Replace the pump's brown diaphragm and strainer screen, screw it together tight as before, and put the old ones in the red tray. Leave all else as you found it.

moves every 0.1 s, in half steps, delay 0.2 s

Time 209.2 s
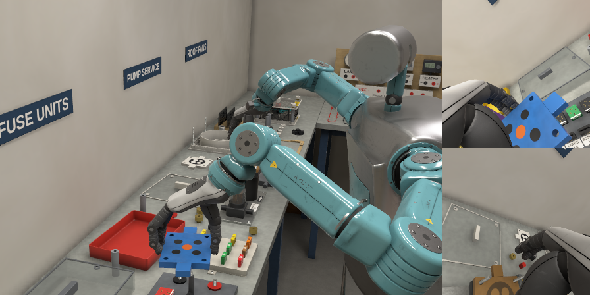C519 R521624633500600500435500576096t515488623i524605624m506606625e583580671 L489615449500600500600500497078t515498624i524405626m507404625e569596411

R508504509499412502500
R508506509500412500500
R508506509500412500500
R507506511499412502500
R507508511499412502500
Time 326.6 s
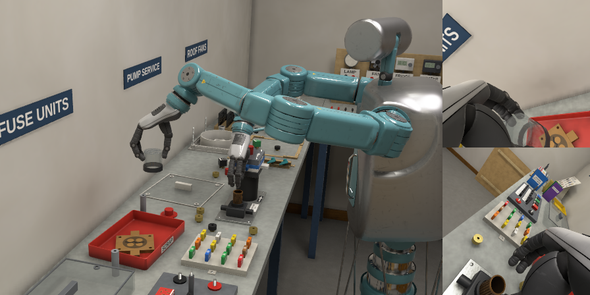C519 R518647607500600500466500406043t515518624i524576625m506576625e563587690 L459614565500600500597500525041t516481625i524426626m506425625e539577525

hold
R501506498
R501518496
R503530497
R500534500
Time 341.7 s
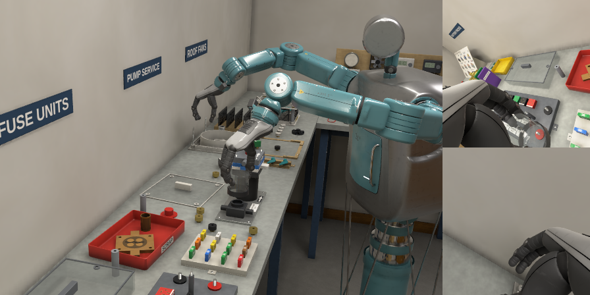C519 R489632729499600499411500546043t515518624i524575625m507575625e570576759 L513614531500600500574500567041t514481625i524426625m506425626e603577532

R531502638502506501500
R529506637501506498500
R529510637501504498500
R530514635503504499500 Lt502481496
R530520635502506501500
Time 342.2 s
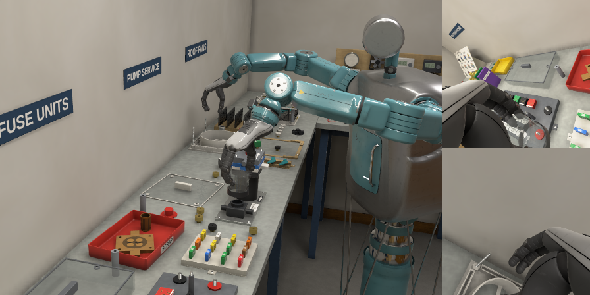C519 R497633765499600499413500549043t515518624i524575625m507575625e588584774 L513614531500600500574500567041t514481625i524426625m506425626e603577532

R531528633
R529540631503504499500
R527552624503504499500
R522566603502504501500
R518574578502504501500
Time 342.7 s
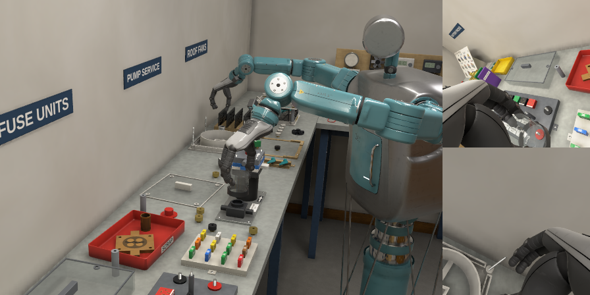C519 R505640800500600500415500553043t515518624i524575625m507575625e598592779 L513614531500600500574500567041t515481625i524426625m506425626e603577532

R510566546
R504550520
R501528504
hold
R500500500
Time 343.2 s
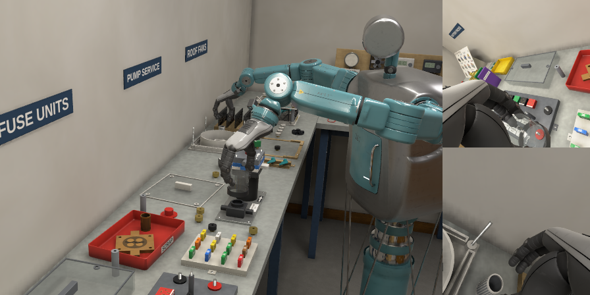C519 R508656814500600500416500554043t515518624i524575625m507575625e596594779 L513614531500600500574500567041t515481625i524426625m506425626e602577532

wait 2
R495512496
R491524495
R492534497 Lt503481496
R496536499t500504500i500498500m500497500
R500534500t500510500i500492500m500491500
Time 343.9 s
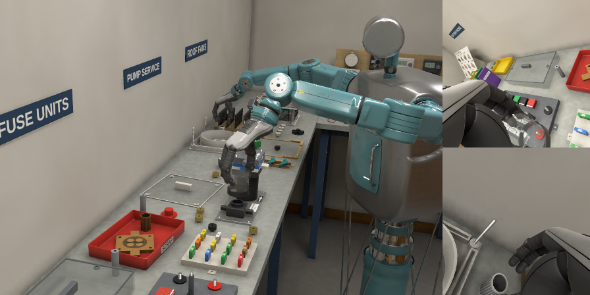C519 R507659814500600500416500554043t515518624i524575625m507575625e594594778 L513614531500600500574500567041t515481625i524426625m506425626e602577532

R500526500t500512500i500489500m500488500
R500514500t500505500i500490500m500495500
R500506500t500504500i500496500m500495500
Rt500503499i500501500m500498499
Rt501509497i500499499m499497498
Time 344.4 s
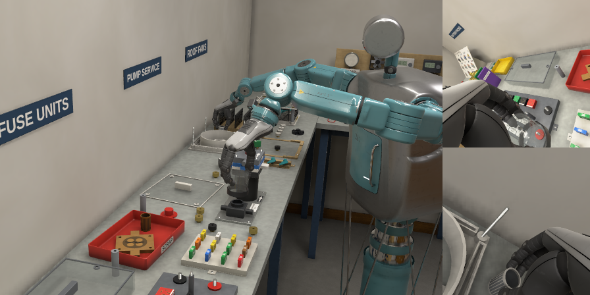C519 R506666814500600500416500554025t515527625i524566625m507566626e591595777 L513614531500600500574500567041t516481625i524426625m506425626e602577532

Rt501513497i499496499m499496498
Rt501509498i499496499
Ri499495499m500495499
Rt501508498
Rt500509498
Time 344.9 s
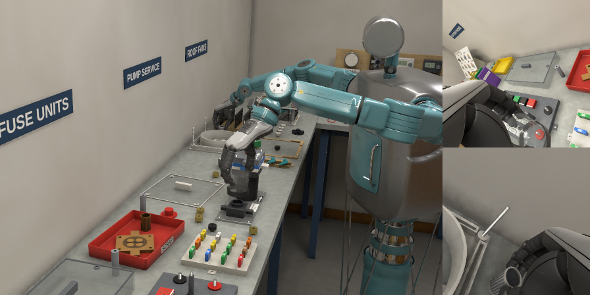C519 R506667814500600500416500554023t515529624i524567625m506565625e591595777 L513614531500600500574500567041t516481625i524426625m506425626e602577532

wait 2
Rt500510497
Ri499494498 Lt500481496
Rm500495498
R498502499
hold
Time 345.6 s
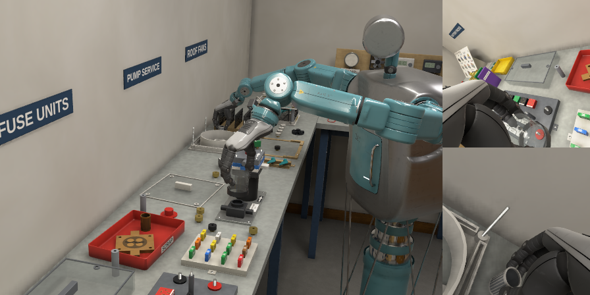C519 R506667814500600500416500554022t515529624i524567625m506565625e591595777 L513614531500600500574500567041t516481625i524426625m506425626e602577532

hold
hold
R500482500
R500462500
R502450501
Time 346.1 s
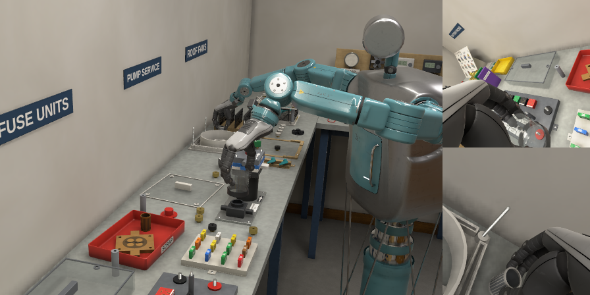C519 R506667814500600500416500554022t515528624i523566625m506564625e591595776 L513614531500600500574500567041t515481625i524426625m506425626e602577532

R500446500
R500444500
R499442497
R499438496
R501432490
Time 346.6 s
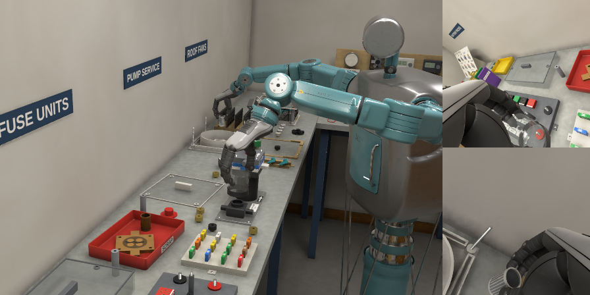C519 R506653814500600500416500555022t515528624i523566625m506564625e595593778 L513614531500600500574500567041t515481625i524426625m506425626e602577532

R502422463498494499500
R503414429498490499500
R505420400500488500500
R504432383500486500500
R505444373500484500500
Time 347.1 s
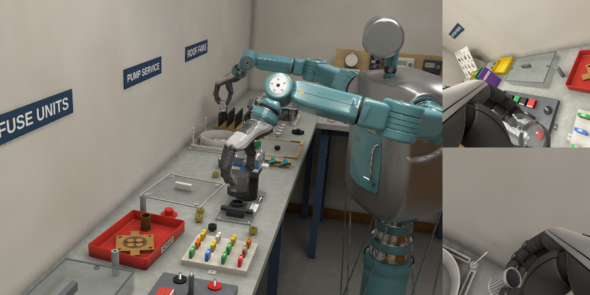C519 R507633803500600500414500551022t515528624i523566625m506564625e599592780 L513614531500600500574500567041t515481625i524426625m506425626e602577532

R506452367498484499500
R507460363499484497500
R505466362499484497500
R506472360498482499500
R506476360498482499500
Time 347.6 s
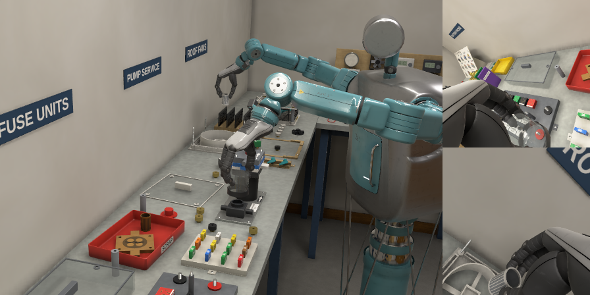C519 R509619770500600501408499538022t515528624i523566625m506564625e600591780 L513614531500600500574500567041t515481625i524426625m506425626e602577532

R507478361498482499500e457468477
R507482361499482497500e452460473
R507484361498484499500e446456467 Lt502481496
R507486363498484499500
R505488362500482500500
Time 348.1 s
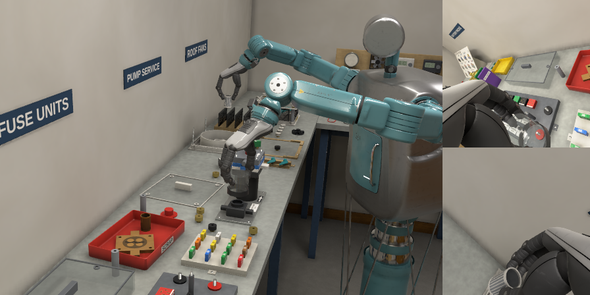C519 R511613733500600500403500523022t515528624i523566625m506564625e590584775 L513614531500600500574500567041t515481625i524426625m506425626e603577532

R507490361500482500500
R506492360498482499500e435456431
R506496360498482499500
R507498361498484499500
R507500361500484500500
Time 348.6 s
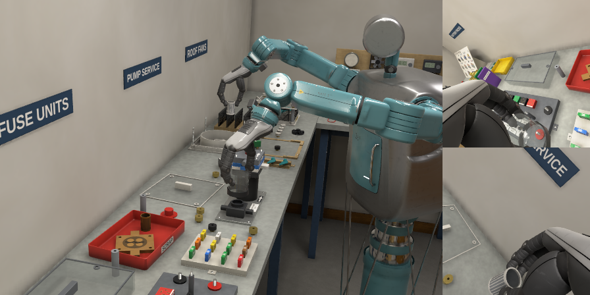C519 R513610696500600500400500508022t515528624i523566625m506564625e573573761 L513614531500600500574500567041t515481625i524426625m506425626e602577532

R507504363500482500500e448472400
R505506362497482501500
R507508363497484501500
R507512363499484502500
R507518363500482500500e475498388
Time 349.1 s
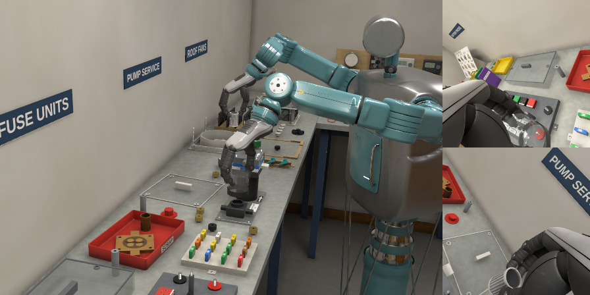C519 R515611659500600500400500492022t515528624i523566625m506564625e558566736 L513614531500600500574500567041t515481625i524426625m506425626e602577532

R507524363498482499500e483504384
R506534365497484501500e489514384
R504544370499484502500
R503558391499486502500
R503570417499488502500
